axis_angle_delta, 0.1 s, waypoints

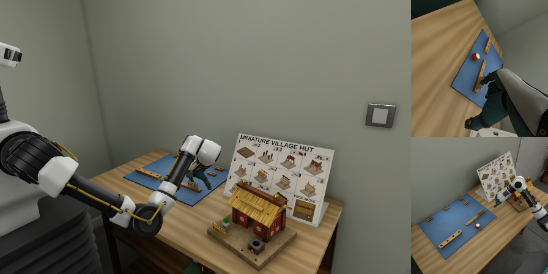R 548 -294 120, 33 -3 -94, 10 99 1, 58, tips 15 -3 124, 15 97 125, 6 43 74, -10 40 66, -21 39 60. Base. Camera -195 -898 665, 75 57 -33, 59 -81 -5

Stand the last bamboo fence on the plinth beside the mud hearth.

position: 2.4 2.9 -0.2; rotation: -0.14 0.47 -0.87 2.2; gripper: 5.7; thumb: 0.0 -0.1 0.0; index: 0.0 0.0 0.0; middle: 0.0 0.0 -0.1; ring: 0.0 0.0 0.0; little: 0.0 0.0 0.0
base: 0.0 0.0 0.0
